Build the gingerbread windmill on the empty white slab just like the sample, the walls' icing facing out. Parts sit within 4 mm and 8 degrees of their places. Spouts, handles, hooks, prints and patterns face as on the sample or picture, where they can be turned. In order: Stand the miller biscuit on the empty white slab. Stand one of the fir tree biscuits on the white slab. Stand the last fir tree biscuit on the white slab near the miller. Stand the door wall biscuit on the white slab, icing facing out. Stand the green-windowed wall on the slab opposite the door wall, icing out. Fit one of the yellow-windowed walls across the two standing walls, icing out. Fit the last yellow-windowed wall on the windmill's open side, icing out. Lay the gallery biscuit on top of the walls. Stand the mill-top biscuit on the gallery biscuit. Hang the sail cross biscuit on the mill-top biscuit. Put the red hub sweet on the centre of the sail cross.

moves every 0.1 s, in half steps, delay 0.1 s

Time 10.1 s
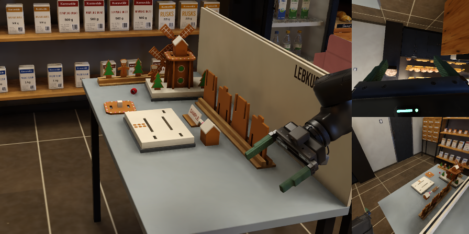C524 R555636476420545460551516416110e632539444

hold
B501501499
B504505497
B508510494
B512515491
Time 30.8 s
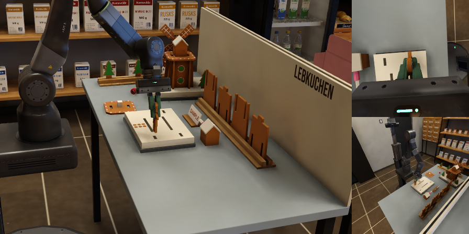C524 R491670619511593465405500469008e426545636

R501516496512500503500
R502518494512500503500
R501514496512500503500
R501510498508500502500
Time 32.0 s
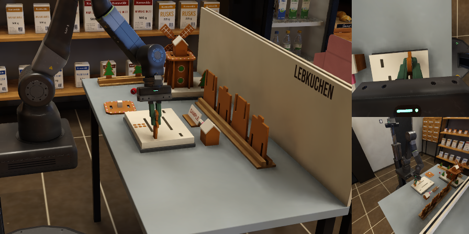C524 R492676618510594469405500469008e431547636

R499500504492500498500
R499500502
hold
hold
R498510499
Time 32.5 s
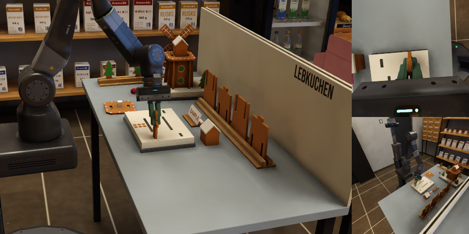C524 R491676619511593464405500469008e432547638

R498522499
R498522499
R498516499500500500505
R498508499
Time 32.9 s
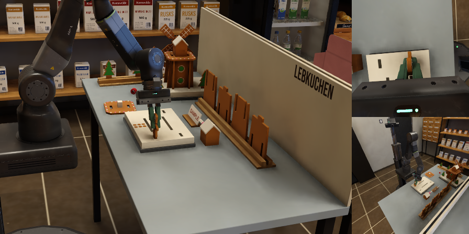C524 R491680619511593464405500469008e435549639

hold
hold
R500500500501500498514
hold
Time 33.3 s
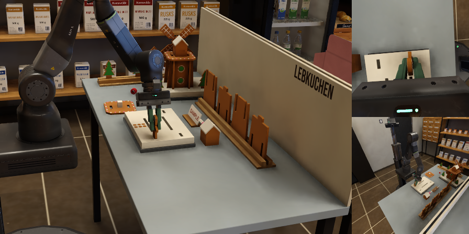C524 R491681619511593464405500469013e436549639

hold
hold
hold
hold
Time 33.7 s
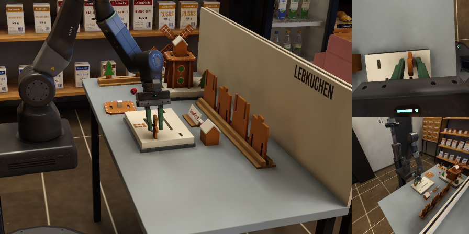C524 R491681619512593464405500469027e436549639

R497482505
R494466513
R491454516
R490450522
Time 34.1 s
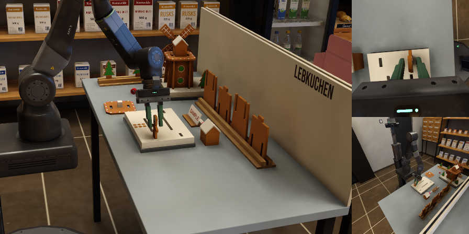C524 R491676621512593464405501469027e430547638

R480452542500496500500
R470458564500492500503
R464470581499486502500
R459484590499478502500
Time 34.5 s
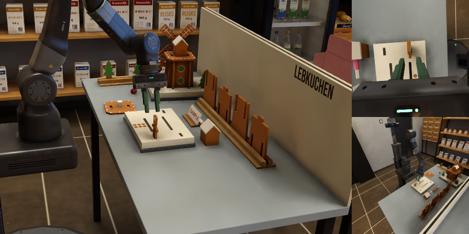C524 R487667630513593465406501466027e421544639

R457492596498472499500
R457494596498470499500
R457498596500468500500
R457500596500466500500
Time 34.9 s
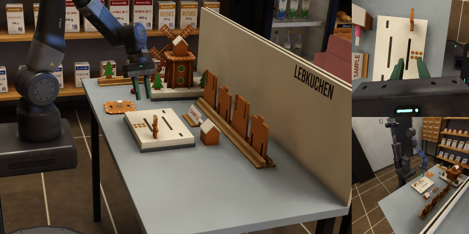C524 R478665651520592466414500449030e412542643

R457500596500466500500
R457500596500466500500
R457500596500466500500
R457500596500466500500
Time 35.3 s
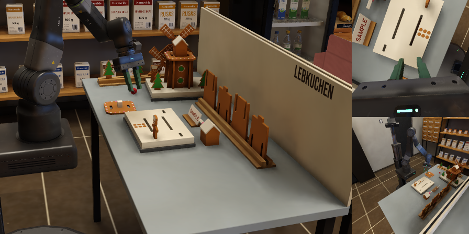C524 R469664672529592472430500429030e407542648

R457500598502468501500
R457500598502468501500
R457500598500466500500
R457500596500466500500
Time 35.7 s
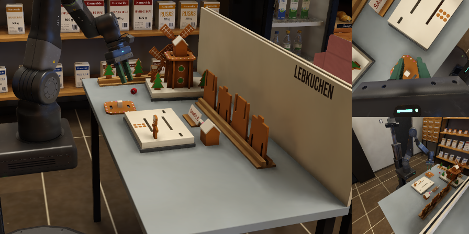C524 R460664694535591479450500414030e403543655

R457500596501466498500
R457500598501466498500
R457500598500466500500
R457500596500468500500
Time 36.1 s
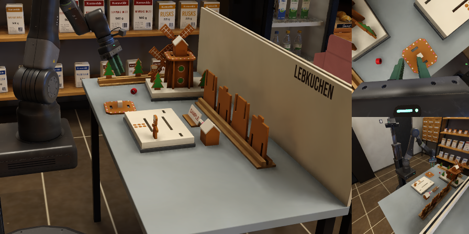C524 R449664718541591490477499403030e398547666

R456498596502468499500
R456498596502466499500
R456500596500466500500
R457500596500468500500
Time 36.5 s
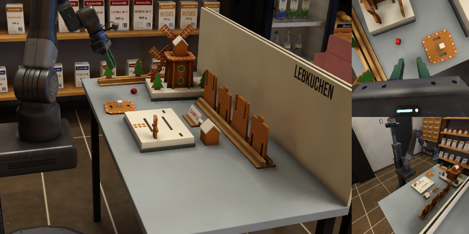C524 R440664737543590499499500400030e395550673

R457498596502468499500
R456498594502470499500
R457498590500476500500
R461500583500482500500
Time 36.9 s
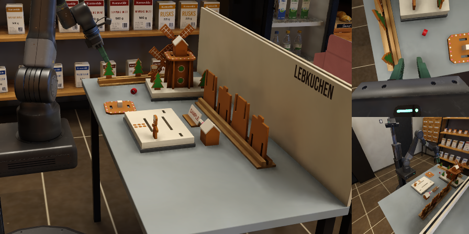C524 R431664759543590510523500403030e391555683

R473504563502490501500
R484506543
R496508522
R503510505
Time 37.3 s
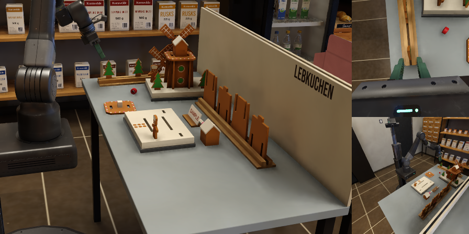C524 R424665774542590513531500405030e389561691

R504506499
hold
hold
hold
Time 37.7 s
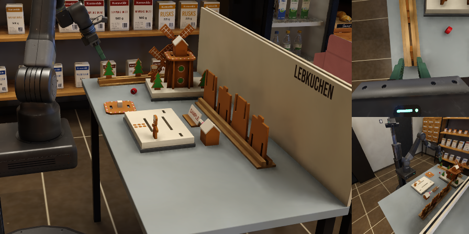C524 R425667775542590513531500405030e389562692

hold
hold
R501498496
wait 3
R506512500500498500497
R515526500
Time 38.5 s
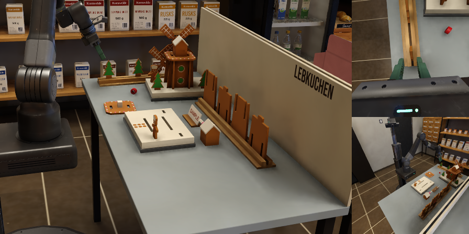C524 R425667775542590514531500405030e389562692

R523540500
R524548502
R522546502501498498497
R518540503
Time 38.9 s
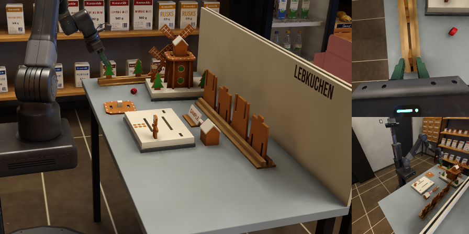C524 R430676776542590514532500405024e391566697

R514528502502500501497
R508518502
R504506499500500500497
hold
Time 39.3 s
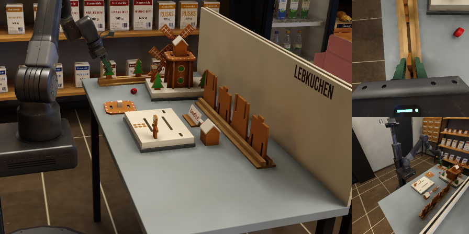C524 R432682776542590514532500405018e393569701

R501498498500500500497
hold
R499500498500500500497
hold
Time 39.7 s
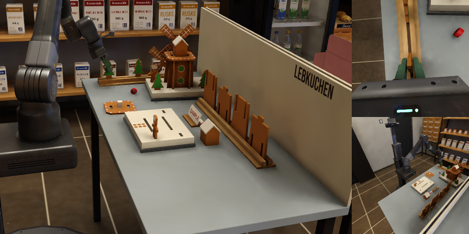C524 R433682776542590514532500405012e393569701

R501498498500500500497
hold
R501498498500500500497
hold
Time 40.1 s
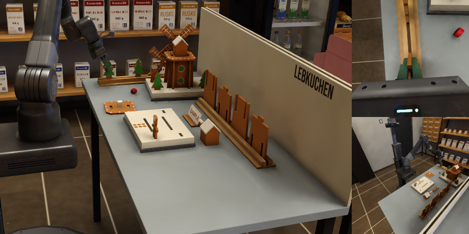C524 R432682776542590514532500405008e393569701

hold
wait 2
R501484498
R501468496
R506458487
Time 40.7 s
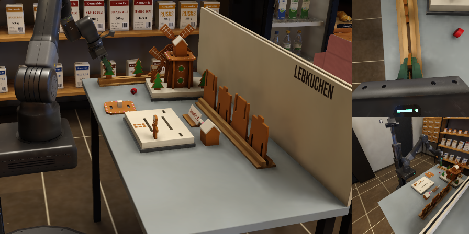C524 R433681776542590514532499405007e393569700

R515458475500496500500
R533464453500486500500
R547474434500478500500
R550482429500470500500
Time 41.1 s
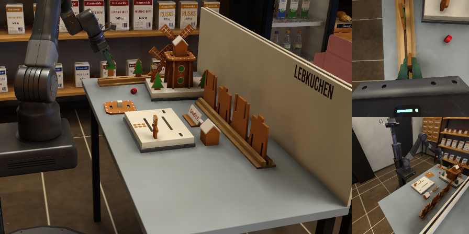C524 R436673771541590516537500407007e395562693

R548488430500466500500
R545492431500466500500
R542492435500466500500
R538494442500470500500
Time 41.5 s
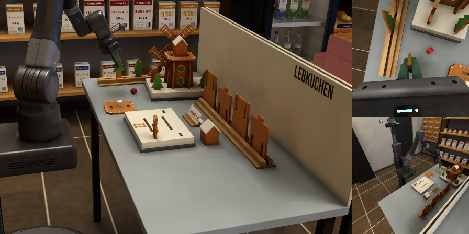C524 R447670755536590525558500419007e401554680

R535496447500474500500
R531496454501476498500
R527496460501478498500
R524496463498482499500
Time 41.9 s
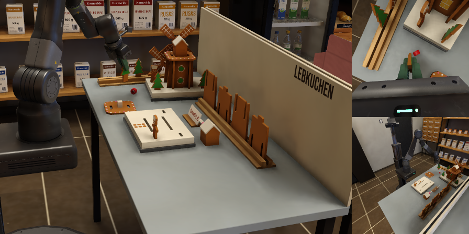C524 R455669744530590533574500433007e405550671

R522496465498484499500
R520496466500484500500
R519498468500484500500
R521498468500484500500
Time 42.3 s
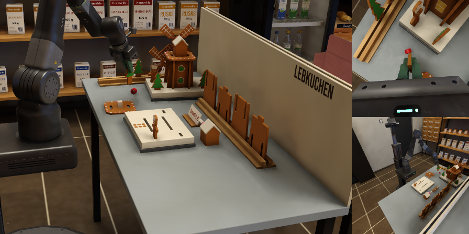C524 R460669736525590536583500444007e408548666

R520498470500486500500
R519496470498486499500
R519496470498484499500
R519498468500484500500
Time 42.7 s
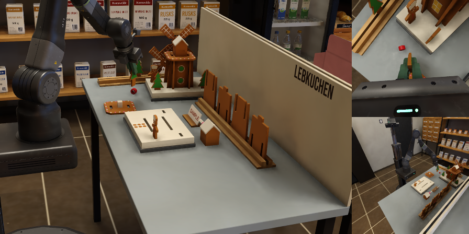C524 R465668729520590539589500455007e411546661

R519498468500484500500
R521496466500484500500
R522496465500482500500
R523498463500482500500
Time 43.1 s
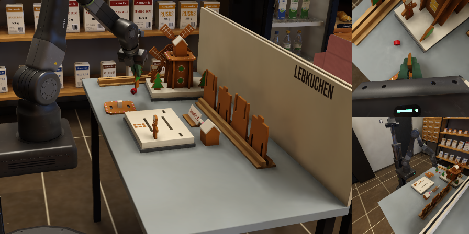C524 R469668723516590541594500465007e413546658

R523498461500480500500
R526496457498478499500
R527496453498478499500
R530498450500476500500
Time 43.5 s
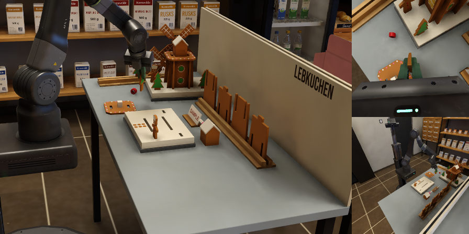C524 R474668715509590543598500480007e417546654

R532498449500474500500
R536498443500472500500
R538496438500468500500
R541496432498466499500
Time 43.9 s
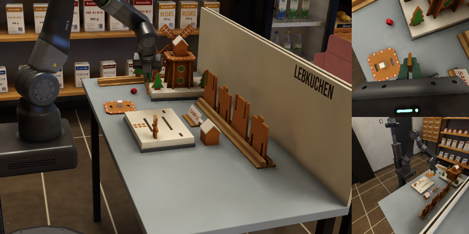C524 R481667703500590544600500499007e423546650

R544496429498466499500
R545496427500470500500
R544496429500476500500
R536502441500486500500
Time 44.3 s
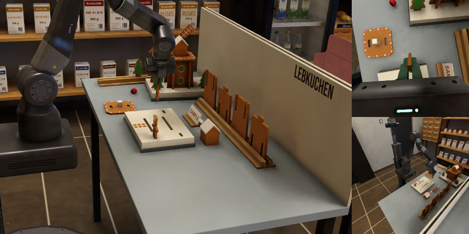C524 R492666686488590542597500526007e434549644

R525506459501494498500
R512510480
R502512494498500499500
R498508499
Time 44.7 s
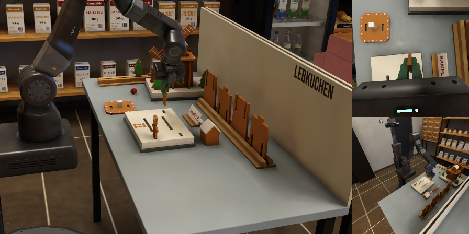C524 R497668679487590542595499531007e438551643

hold
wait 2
R498500499
hold
R496500501
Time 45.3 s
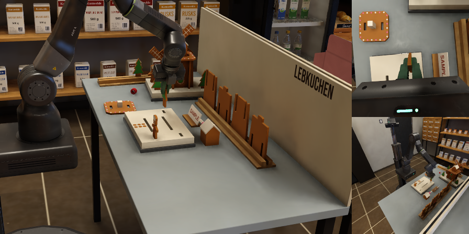C524 R497669679487590541595500531007e438551643

hold
hold
hold
R498504499498500499500
R498510501492500498500
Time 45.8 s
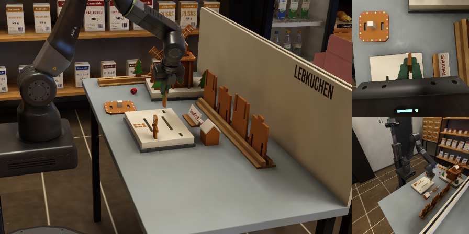C524 R497670679487590541595500531007e438551644

R497514503488500497500
R497516505489500495500
R498514501489500495500
R496510501490498497500
